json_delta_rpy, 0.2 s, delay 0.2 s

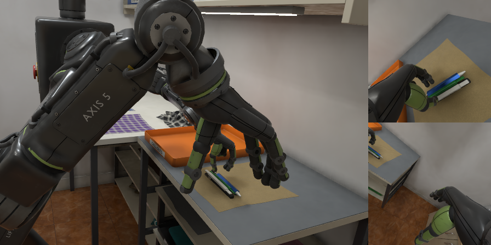R 157 -570 1119, 0 0 -100, 100 0 0, 96, tips 15 -12 123, 21 106 124, 4 106 125, -13 107 122, -28 104 102. L 469 -82 865, 1 0 -100, -100 0 -1, 30, tips 15 -24 125, 24 -69 126, 6 -69 126, -10 -40 66, -22 -39 59. Base. Camera -67 -891 1318, 41 86 -30, 91 -41 7

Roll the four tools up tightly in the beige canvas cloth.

{}
